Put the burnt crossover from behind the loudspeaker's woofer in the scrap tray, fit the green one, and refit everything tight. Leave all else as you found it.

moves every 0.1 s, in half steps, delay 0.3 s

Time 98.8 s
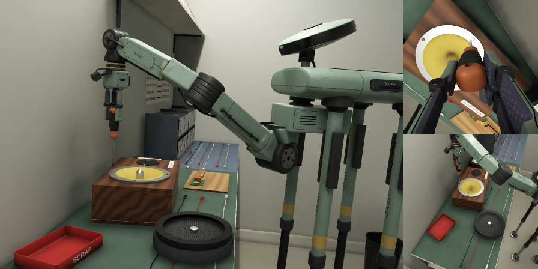C508 R428530536500600500437500578031e503506500

R528498483500622500500e512512470
R528498481500624500500e518504472
R528500483499624498500e519502474
R529500483500626500500e520502472
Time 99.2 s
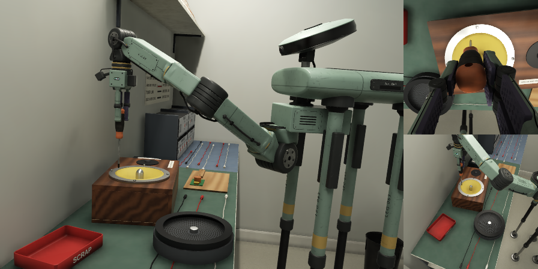C508 R434530532499600500530500595031e505510491

R529502483500626500500e520504472
R528502483501624498500e521504475
R528504483499626498500e521504477
R529504483500628500500e521504475
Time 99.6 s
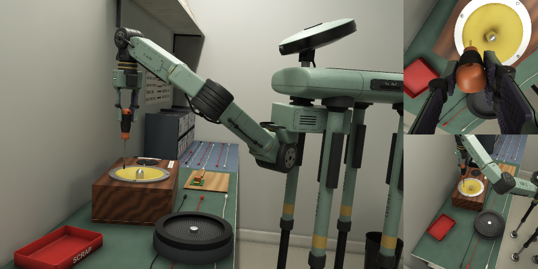C508 R440530528499600500593501538031e510510485

R529504483500624500500e524506473
R528502483501616498500e523504477
R523502485499596498500e517504482
R517502490500572500500e512502487
